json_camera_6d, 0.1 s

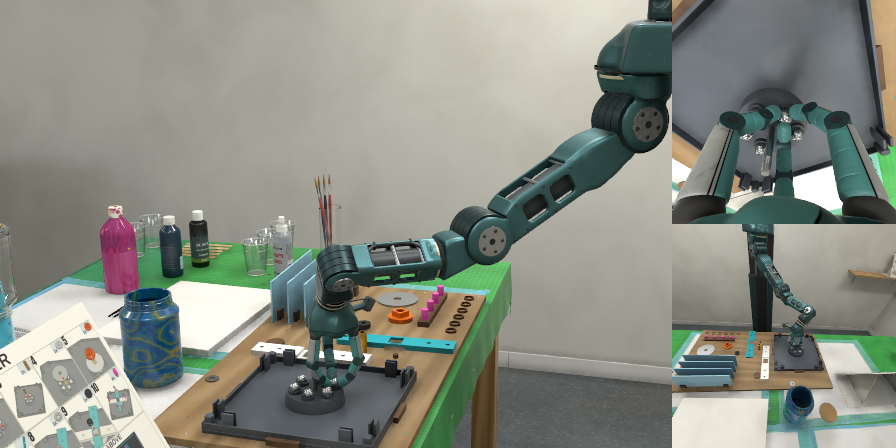R -5 280 1649, 2 97 26, 20 25 -95, 13, tips 0 -13 152, 14 8 152, -13 8 152. Base. Camera 753, -3 -97 -25
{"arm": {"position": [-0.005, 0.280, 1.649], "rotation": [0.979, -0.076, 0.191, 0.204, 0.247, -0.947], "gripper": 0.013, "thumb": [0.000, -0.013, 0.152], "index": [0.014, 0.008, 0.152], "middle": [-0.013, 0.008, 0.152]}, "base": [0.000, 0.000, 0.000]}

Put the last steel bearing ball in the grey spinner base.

{"arm": {"position": [-0.005, 0.279, 1.648], "rotation": [0.979, -0.076, 0.191, 0.204, 0.247, -0.947], "gripper": 0.014, "thumb": [0.000, -0.014, 0.152], "index": [0.015, 0.009, 0.152], "middle": [-0.014, 0.008, 0.152]}, "base": [0.000, 0.000, 0.000]}
